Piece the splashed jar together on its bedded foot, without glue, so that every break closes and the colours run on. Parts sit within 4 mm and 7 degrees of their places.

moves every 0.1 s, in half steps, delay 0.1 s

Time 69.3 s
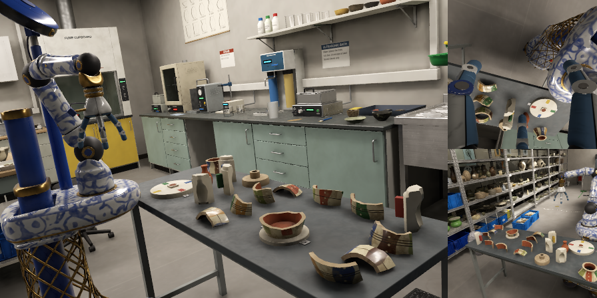C512 R396545553500600501464499593142t500418647i571541647m429541647e331482602

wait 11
R500502500e500492500
Re500482500
Re499472498
Re501468497
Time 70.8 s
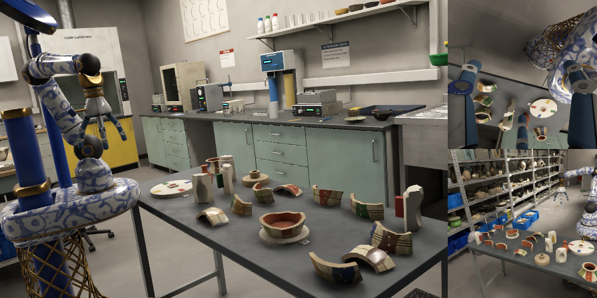C512 R396545553500600501464499593142t500418647i571541647m429541647e331480602

Re502464499
Re504460498
Re504460498
R500500500e505462497
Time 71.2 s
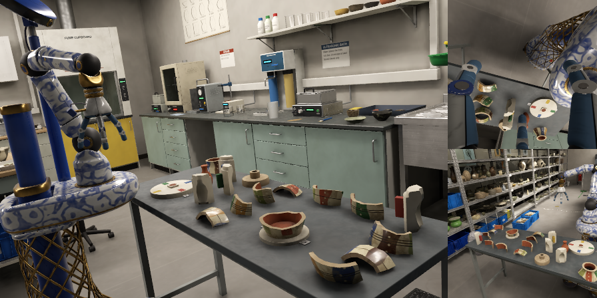C512 R396545553499600501464499593142t500418647i571541647m429541647e332472601

Re506466499
R500498500e504472500
Re502480499
R500498500
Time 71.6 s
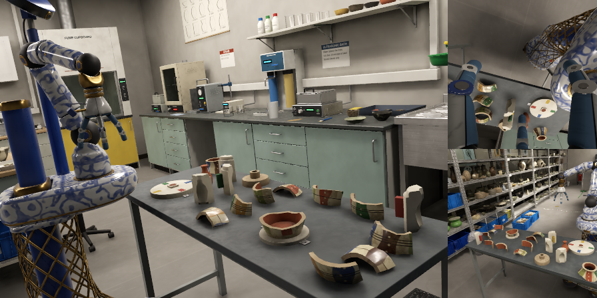C512 R396545553499600501464499593142t500418647i571541647m429541647e333465601

hold
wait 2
R500500500t500503500i498499500m502499500
R500502500t500508500i493496500m507496500
Rt500512500i490494500m510494500
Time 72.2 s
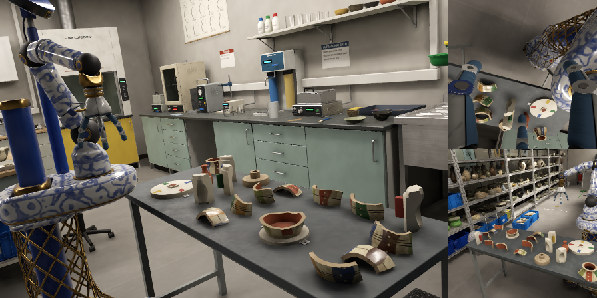C512 R396545553500600501464499593142t500419647i570540647m430540647e333464601

Rt500510500i491495500m509495500
Rt500508500i491495500m509495500
Rt500506500i491495500m509495500
Rt500505500i491495500m509495500
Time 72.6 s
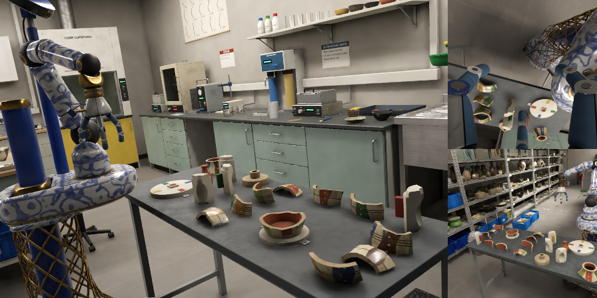C512 R396545553500600501464499593119t500432647i558534647m442534647e333464601

Rt500505500i491495500m509495500 B500499500
Rt500507500i491495500m509495500 B500497501
Rt500508500i491495500m509495500 B501492502
Rt500508500i490494499m510494499 B501488502
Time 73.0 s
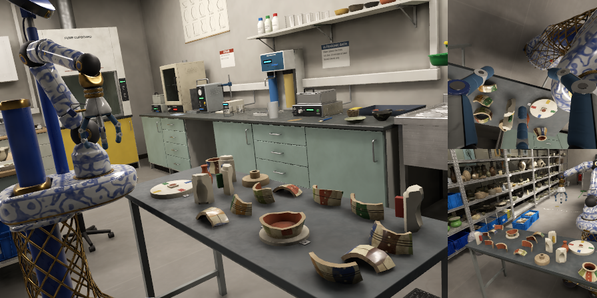C512 R396545553500600501464499593097t500440647i547527647m453527647e333464600

Rt500508500i490494495m510494495 B501483503
Rt500508499i490494490m510494490 B502479504
Rt500508499i489494487m511494487 B502475505
Rt500510494i496498494m504498494 B502471505
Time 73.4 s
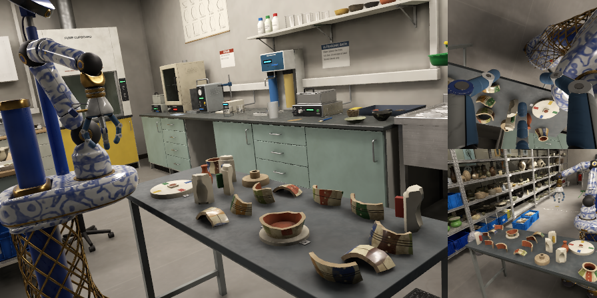C512 R399545547500600501463499593069t500451647i534520642m466520642e336464594

Rt500512490i497498495m503498495 B503467506
Rt500513488i498499498m502499498 B504464507
Rt500511495i494497496m506497496 B504461507
Rt500497502i499500499m501500499 B503458508
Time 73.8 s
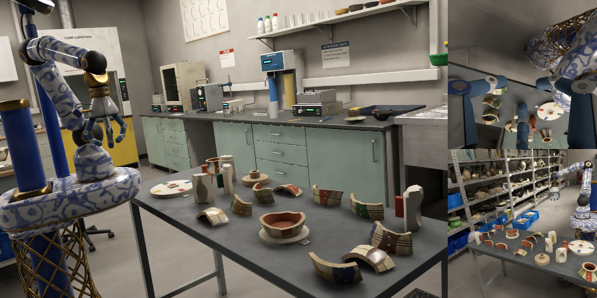C512 R407545535500600501462499592049t500466637i527516633m473516633e343464581

Rt500498500 B504454508
Rt500501496i502500501m498500501 B504451509
Rt500505497i494496498m506496498 B505449509
Rt500499500i500500501m500500501 B505447510
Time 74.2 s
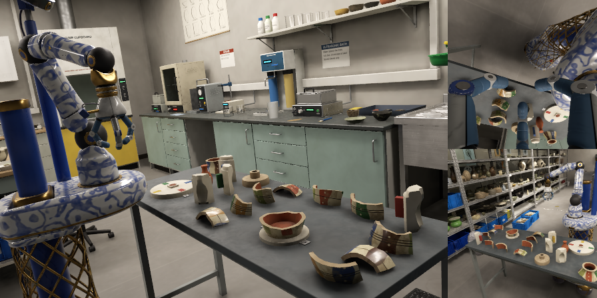C512 R417545519500600501459499591046t500467635i526515632m474515632e352464564

Rt500500499i499499500m501499500 B505446510
Ri503502501m497502501 B505444511
B505443511
B505442511
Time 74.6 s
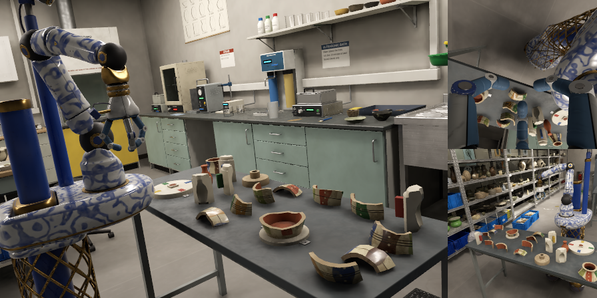C512 R431545501500600501457499590042t500469633i525514632m475514632e364464543

B505441511
B505441511
B505441511
B506442511
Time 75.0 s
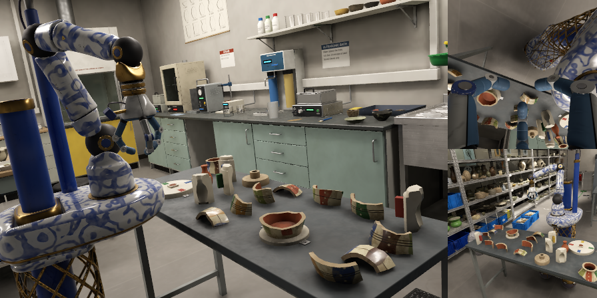C512 R446545481500600501454499589045t500469633i526515632m474515632e378464521

B506442511
B505444510
B504446510
B505447510
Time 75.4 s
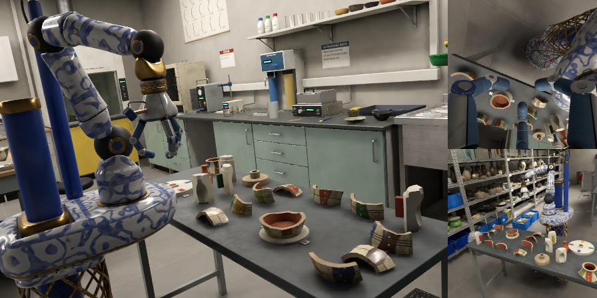C512 R461545462499600501451499587045t500469633i526515632m474515632e392464500

B505449509
B504451509
B504454509
B504457508
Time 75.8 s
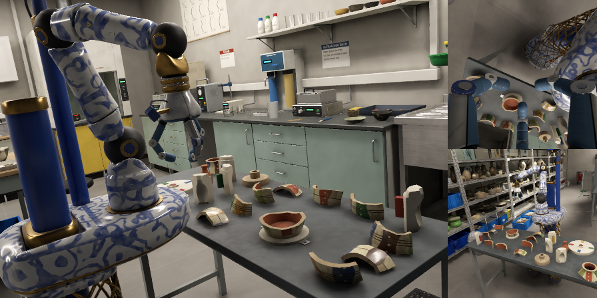C512 R476545445499600501448499586045t500469633i526515632m474515632e405464481

B504460507
B503463507
B503467506
B502471505
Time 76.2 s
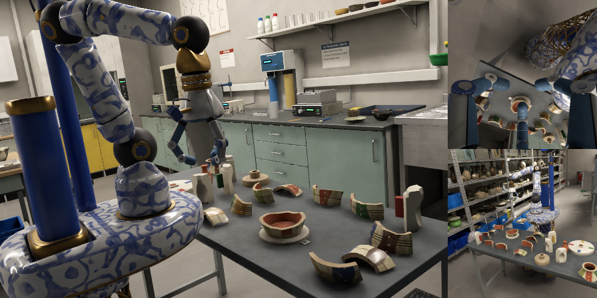C512 R487545432499600501446499584045t500469633i526515632m474515632e416464467

B502475505
B502479504
B502483503
B501487502
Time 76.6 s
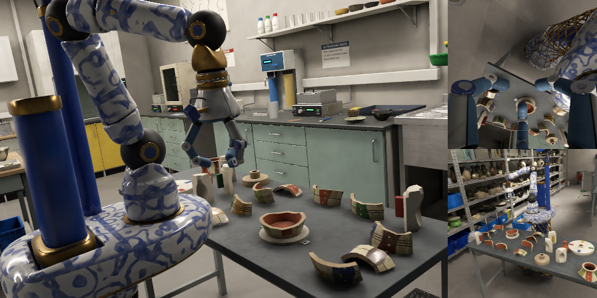C512 R495545424499600501445499584045t500469633i526515632m474515632e423464458

B500491502
hold
hold
hold
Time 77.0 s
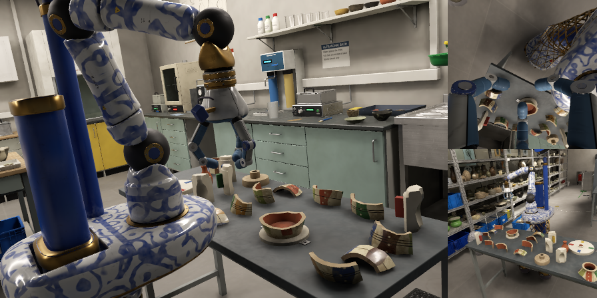C512 R497545421499600501445499583045t500469633i526515632m474515632e426464454

hold
hold
hold
R519506515500496500500
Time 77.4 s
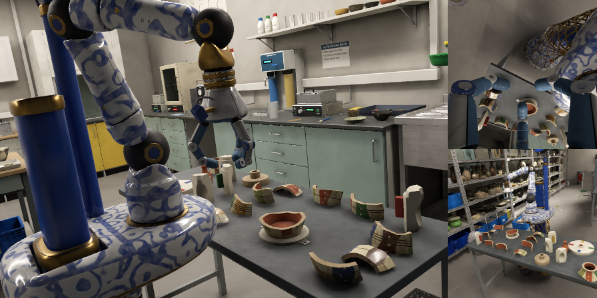C512 R497545422499600501445499583045t500469633i526515632m474515632e426464455

R540514529500492500500
R562522544500486500500
R574528554500482500500
R577532568500478500500
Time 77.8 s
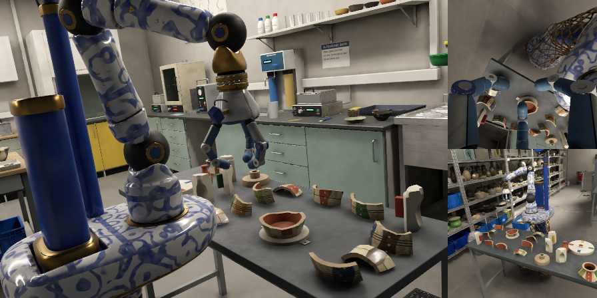C512 R505548427499600501440499580045t500469633i526515632m474515632e433462456

R575534582500476500500
R568536591499472498500
R562538596499470498500
R555538600499470498500
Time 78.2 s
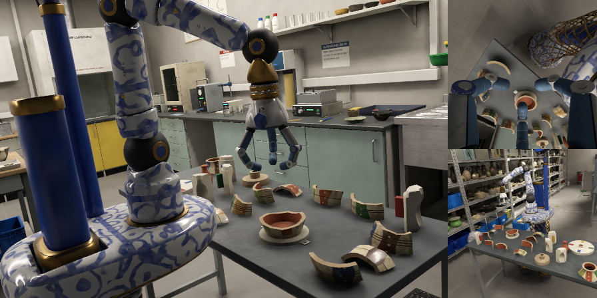C512 R519554441498600500429499570045t500469633i526515632m474515632e451458467

R551538600502470499500
R547538602502468499500
R545538603502466499500e540514551
R543536606501464497500e536514533
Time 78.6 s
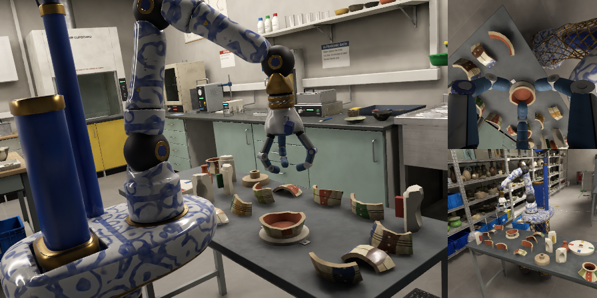C512 R531564465498600499413499550045t500469633i526515632m474515632e465460487

R543536606501464497500e538514525
R543536606502464499500e542518523
R544538605502466499500e546520519
R543538606502466499500e550522514
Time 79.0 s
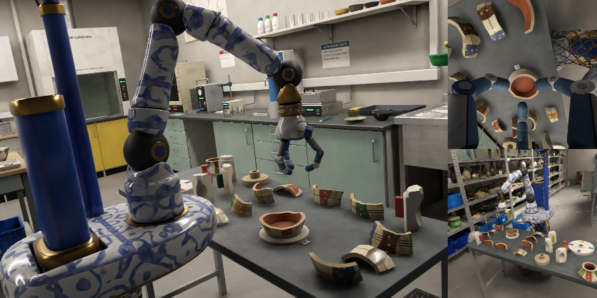C512 R541572488499600497403500525045t500469633i526515632m474515632e474464494

R543536606502464499500e553526510
R543536606502464499500e556530507
R543536606502466499500e561534508
R544534605503468496500e561540513
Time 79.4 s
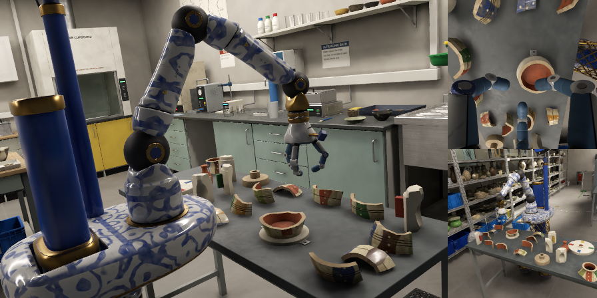C512 R550580510499600497400499500045t500469633i526515632m474515632e485470497

R544536605503468496500e559548521
R543536606502470499500e560556527
R544536605502472499500
R544536605503472496500
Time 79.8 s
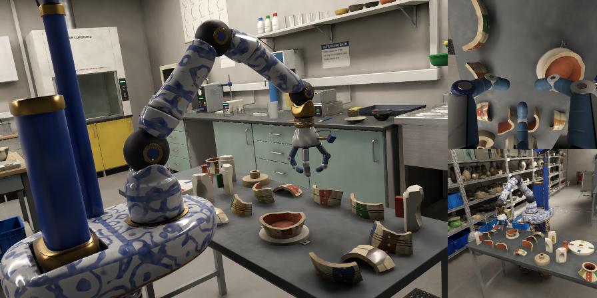C512 R559588533500600496403499476045t500469633i526515632m474515632e499481503

R543538604503474496500e550576539
R541538598502478499500
R539538586502482499500
R528538566501486497500
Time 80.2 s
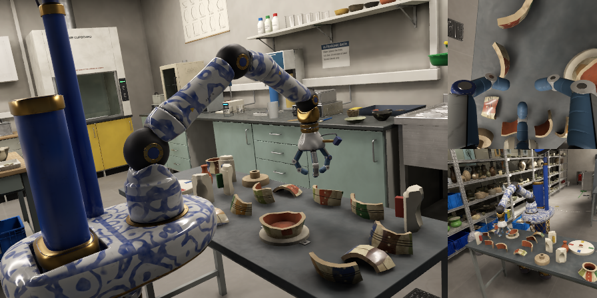C512 R568596555501600497409499458045t500469633i526515632m474515632e509497512

R520534546503492496500
R512520523
R504506507502498499500
hold
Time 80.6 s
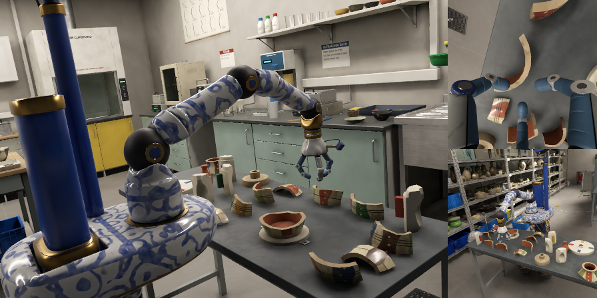C512 R572603565502600497412500452045t500469633i526515632m474515632e513510519

hold
hold
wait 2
R497520495t500504500i495497500m505497500
R495542491500502500500t500509500i491494500m509494500
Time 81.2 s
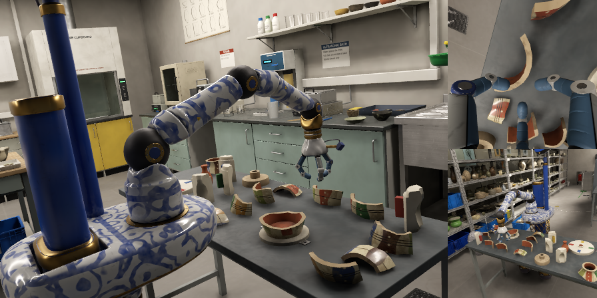C512 R572603565502600498412500452045t500469633i526515632m474515632e513510518

R497554490t500510500i490494500m510494500
R497554490t500511500i490494500m510494500
R497548495t500509500i490495500m510495500
R499536498t500508500i495498500m505498500
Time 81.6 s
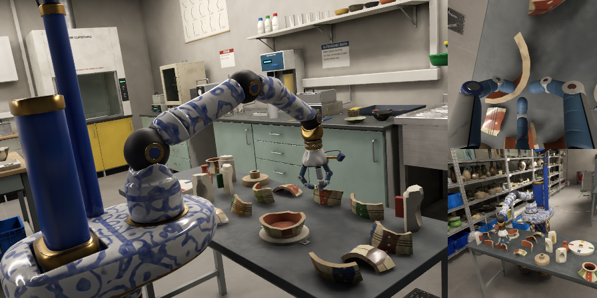C512 R571613563502600497412500452022t500480633i516509633m484509633e515513519

R500520500t500497500m501499500
Rt500503495i493494493m507494493
Rt500510491i485489486m515489486
Rt500516488i482488482m519488481
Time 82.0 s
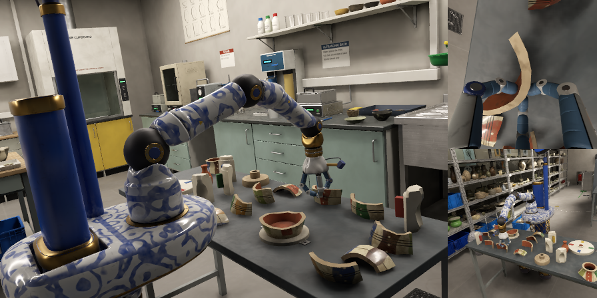C512 R571619563502600497412500452012t500483632i510507632m489507632e515516519

Ri485488485m514489487
Rt500514491i487489489m509490492
Rt500513492i489490491m506490494
Rt500512492i490490491m506490494
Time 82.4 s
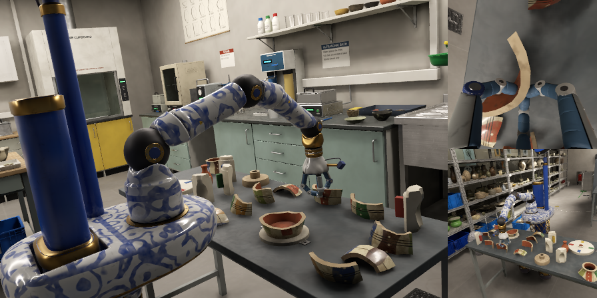C512 R571619563502600497412500453007t500484632i508506631m495506629e515516519

R500498500t500512493m505491495
R500496500t500511493i492490492m503491495
Ri493490492m502491496
Rt500510493i494491493
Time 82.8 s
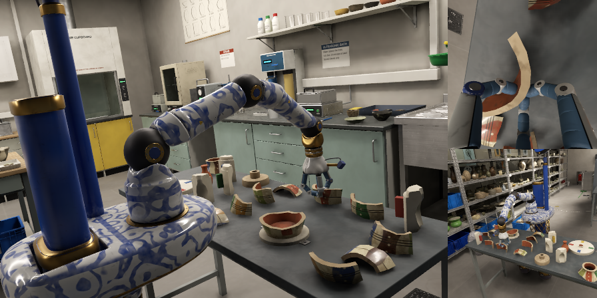C512 R571618563502600497412500453007t500483632i508506631m495506630e515516519

Rm501492497
Ri495491494m500492498
R500486500t500511493m499492498
R500462500
R500440500500514500500i496491494
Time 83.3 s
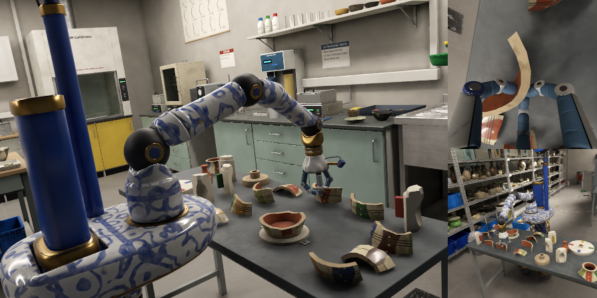C512 R571616563502600497412500453007t500483632i508506631m494506631e515516519

R499426498500536500500
R495428491502560499500i496490494m501491497
R486442478502576499500t500512492i495490493m502490496
R478458466502584499500t500513491i494489492m503489495
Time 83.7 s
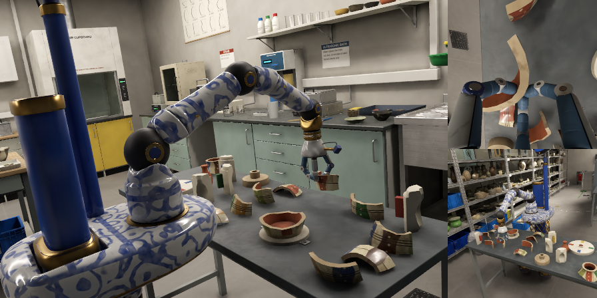C512 R571602562502600498401501483007t500483633i507505631m493505631e512507518

R474472459502586499500
R472484456500588500500e466456500
R472490456499588498500i495489492m502489495
R473494458499588498500
